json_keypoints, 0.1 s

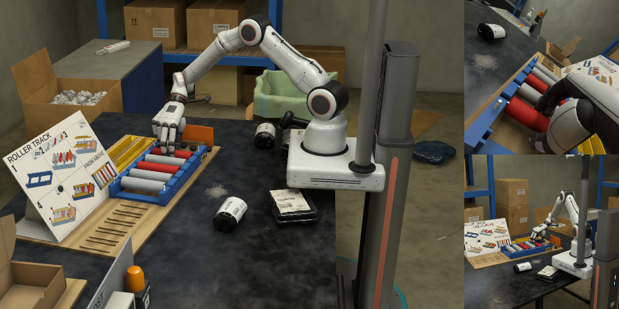R 635 -74 62, 3 21 -98, 17 96 21, 43, tips 21 35 176, 34 99 178, 9 99 178, -14 60 81, -31 59 73. Base. Camera 150 1877 977, 12 -90 -42, -99 -13 0
{"arm": {"points": [630.6, -99.3, 179.7, 629.2, -104.1, 55.8, 639.9, -43.9, 69.1], "thumb": [21.2, 34.8, 176.4], "index": [33.6, 98.7, 178.3], "middle": [8.8, 98.6, 178.5], "ring": [-14.5, 60.2, 80.7], "little": [-31.0, 58.7, 73.1]}, "base": [0.0, 0.0, 0.000]}

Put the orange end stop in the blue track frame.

{"arm": {"points": [630.6, -99.7, 182.8, 629.1, -104.6, 58.8, 639.9, -44.1, 72.2], "thumb": [21.4, 34.1, 176.4], "index": [33.6, 99.1, 178.3], "middle": [8.7, 98.7, 178.4], "ring": [-13.5, 58.2, 89.7], "little": [-31.0, 55.6, 81.1]}, "base": [-0.2, 0.0, 0.000]}
